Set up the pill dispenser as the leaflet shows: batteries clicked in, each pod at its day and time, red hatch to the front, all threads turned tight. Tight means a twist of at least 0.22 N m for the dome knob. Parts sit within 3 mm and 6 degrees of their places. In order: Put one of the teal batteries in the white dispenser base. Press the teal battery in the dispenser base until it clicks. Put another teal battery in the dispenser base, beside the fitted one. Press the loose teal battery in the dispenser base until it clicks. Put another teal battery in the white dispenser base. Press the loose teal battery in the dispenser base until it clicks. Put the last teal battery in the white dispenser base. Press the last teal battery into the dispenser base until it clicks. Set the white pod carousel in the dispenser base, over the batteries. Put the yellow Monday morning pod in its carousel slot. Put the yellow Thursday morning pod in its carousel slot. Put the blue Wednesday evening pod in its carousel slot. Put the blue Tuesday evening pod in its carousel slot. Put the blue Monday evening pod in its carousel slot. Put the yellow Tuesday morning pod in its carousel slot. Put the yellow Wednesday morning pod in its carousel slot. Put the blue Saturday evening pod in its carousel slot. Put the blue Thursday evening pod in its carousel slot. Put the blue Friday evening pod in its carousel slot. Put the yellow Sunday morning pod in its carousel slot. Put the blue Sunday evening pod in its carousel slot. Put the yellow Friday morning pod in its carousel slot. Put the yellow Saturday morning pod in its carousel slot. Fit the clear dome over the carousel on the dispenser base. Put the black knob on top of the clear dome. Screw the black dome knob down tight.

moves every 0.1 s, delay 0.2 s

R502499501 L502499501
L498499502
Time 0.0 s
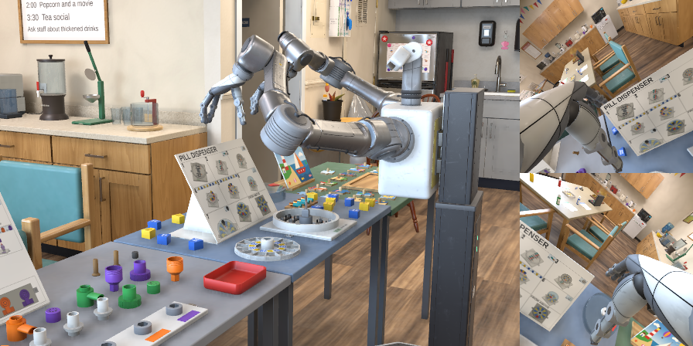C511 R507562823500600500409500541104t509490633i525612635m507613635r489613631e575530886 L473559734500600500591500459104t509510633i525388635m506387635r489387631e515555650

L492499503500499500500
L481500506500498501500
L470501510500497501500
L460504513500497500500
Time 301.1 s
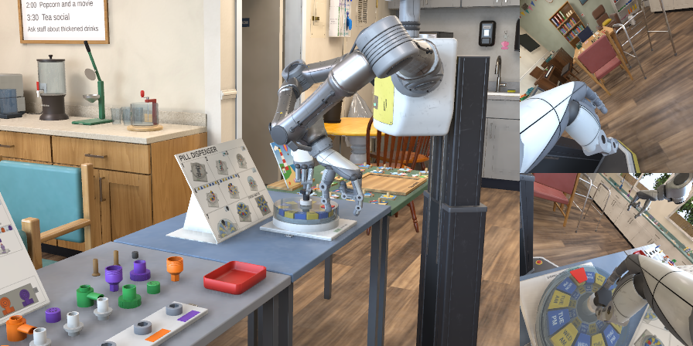C511 R538621768501600501506500400025t514522634i518578636m507548568r488547561e536532869 L549602632501600500410501543036t513485634i516414635m507453580r489457571e565504590

R501499500499449500500m500501506r501499505
R501499500499447500500r501498504
R501500500500445500500
R501499500501445500500r500499502
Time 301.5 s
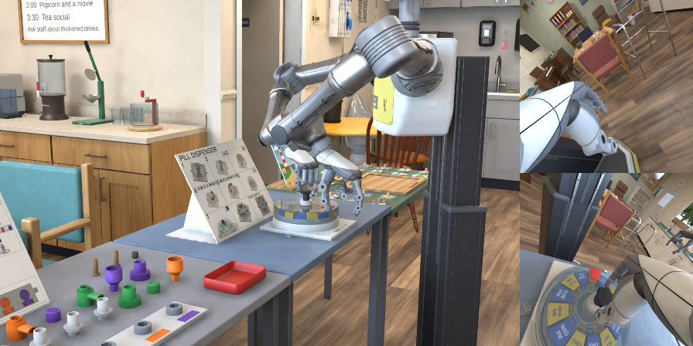C511 R538621768500600500566500425029t513519634i516582635m507546578r489545568e528535861 L549602632501600500410501543036t513485634i516414635m507453580r489457571e565504590

R501499500502445500500
R501500501502444500500m500500501e467496444
R500500501501444501500
R500499501501445501500
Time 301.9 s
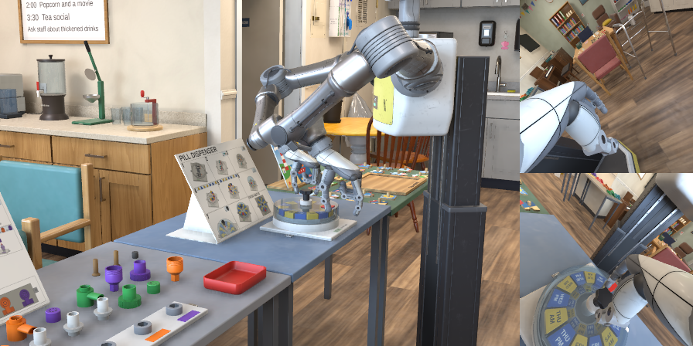C511 R538621768500600499600500495029t513519634i516582636m507547579r489543571e514537843 L549602632501600500410501543036t513485634i516414635m507453580r489457571e565504590

R500499501501445501500
R500500501501444502500
R500500501501444502500e487488446
R500499500501445502500
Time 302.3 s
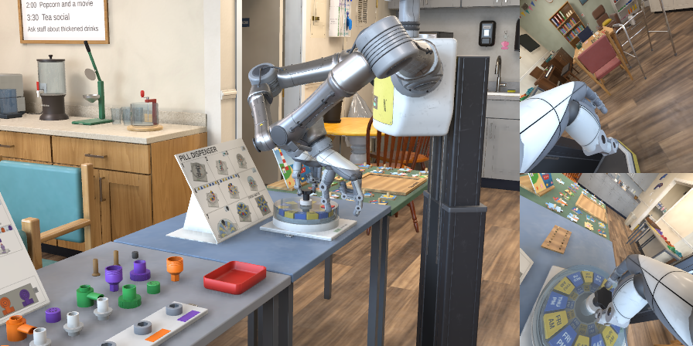C511 R538621768501600499572500569029t513519634i516582636m507547580r489543572e504534821 L549602632501600500410501543036t513485634i516414635m507453580r489457571e565504590

R500499500501445501500
R500500500500445501500
R500500500500444501500
R500499500500445502500
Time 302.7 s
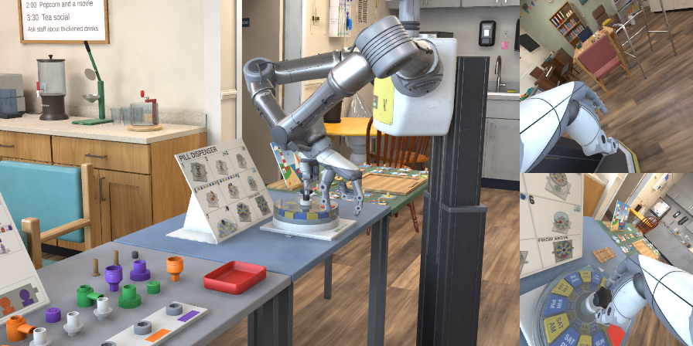C511 R537621768501600500499500600029t513519634i516582636m507547580r489543572e500529800 L549602631501600500410501543036t513485634i516414635m507453580r489457571e565504590

R501499500500451501500e502484463
R501499500499459501500
R501499500499473501500
R501499500500489501500
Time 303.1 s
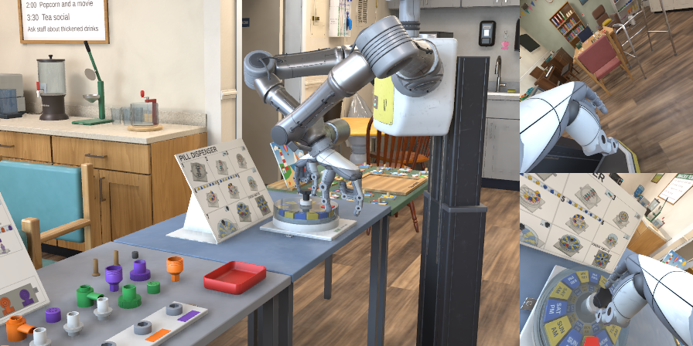C511 R537621768500600500424500565029t513519634i516582636m507547580r489543572e499521782 L549602632501600500410501543036t513485634i516414635m507453580r489457571e565504590

hold
R501499501500500500500
hold
Ri500499500
